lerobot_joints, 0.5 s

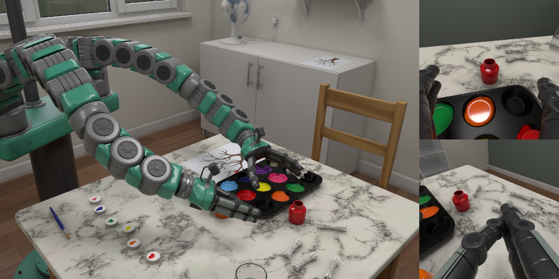R joints -13 23 22 14 81 14 -34, 958 -236 846, 82 43 -38, 47 -88 0, 0, tips 0 20 143, 12 24 158, -12 23 158. L joints -48 27 29 9 90 12 -29, 969 -40 831, 79 -51 -32, -56 -83 -5, 126, tips 0 75 146, 12 -73 147, -12 -74 147. Camera 1228 -961 1389, -41 80 -43, 89 46 0
{"right_j1.pos": -13.0, "right_j2.pos": 22.9, "right_j3.pos": 21.7, "right_j4.pos": 13.9, "right_j5.pos": 81.5, "right_j6.pos": 13.7, "right_j7.pos": -33.6, "right_grip.pos": 0, "right_thumb_x.pos": 0.0, "right_thumb_y.pos": 20.3, "right_thumb_z.pos": 142.7, "right_index_x.pos": 11.5, "right_index_y.pos": 23.9, "right_index_z.pos": 157.7, "right_middle_x.pos": -11.5, "right_middle_y.pos": 23.4, "right_middle_z.pos": 157.8, "left_j1.pos": -47.8, "left_j2.pos": 26.9, "left_j3.pos": 28.9, "left_j4.pos": 9.0, "left_j5.pos": 90.4, "left_j6.pos": 12.0, "left_j7.pos": -29.1, "left_grip.pos": 100, "left_thumb_x.pos": 0.0, "left_thumb_y.pos": 74.7, "left_thumb_z.pos": 145.9, "left_index_x.pos": 11.5, "left_index_y.pos": -73.1, "left_index_z.pos": 146.7, "left_middle_x.pos": -11.5, "left_middle_y.pos": -74.2, "left_middle_z.pos": 146.9}

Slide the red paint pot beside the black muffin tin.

{"right_j1.pos": -13.1, "right_j2.pos": 22.9, "right_j3.pos": 21.7, "right_j4.pos": 13.9, "right_j5.pos": 81.5, "right_j6.pos": 13.7, "right_j7.pos": -33.6, "right_grip.pos": 0, "right_thumb_x.pos": 0.0, "right_thumb_y.pos": 36.7, "right_thumb_z.pos": 126.3, "right_index_x.pos": 11.5, "right_index_y.pos": 16.3, "right_index_z.pos": 156.7, "right_middle_x.pos": -11.5, "right_middle_y.pos": 13.5, "right_middle_z.pos": 156.8, "left_j1.pos": -46.2, "left_j2.pos": 27.9, "left_j3.pos": 27.2, "left_j4.pos": 8.3, "left_j5.pos": 92.0, "left_j6.pos": 12.0, "left_j7.pos": -27.0, "left_grip.pos": 81, "left_thumb_x.pos": 0.0, "left_thumb_y.pos": 59.5, "left_thumb_z.pos": 145.2, "left_index_x.pos": 11.5, "left_index_y.pos": -56.2, "left_index_z.pos": 146.0, "left_middle_x.pos": -11.5, "left_middle_y.pos": -57.3, "left_middle_z.pos": 146.3}
